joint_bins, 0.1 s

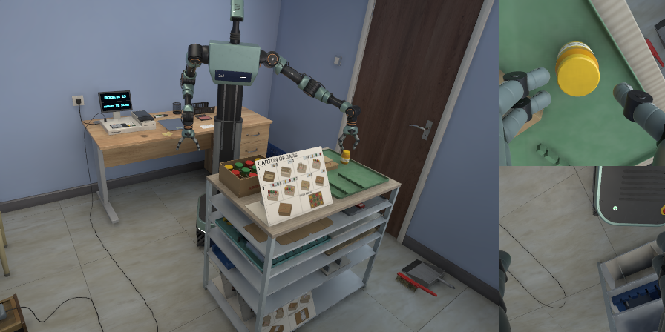R joints -52 11 113 8 -60 -90, 97 -278 802, 0 1 -100, -9 100 1, 126, tips 0 -75 146, 12 74 147, -12 74 147. L joints 14 60 43 56 -75 -139, 359 753 977, 1 8 -100, 16 98 8, 56, tips 0 37 145, 12 -36 147, -12 -36 146. Torso joints 886. Base. Camera 2224 -131 1751, -89 12 -45, 9 99 9

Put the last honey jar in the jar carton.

128 128 128 128 128 128 255 128 128 128 128 128 128 128 128 128 131 125 123 124 131 125 115 128 128 128 128 128 128 128 128 128 128 128 128 128
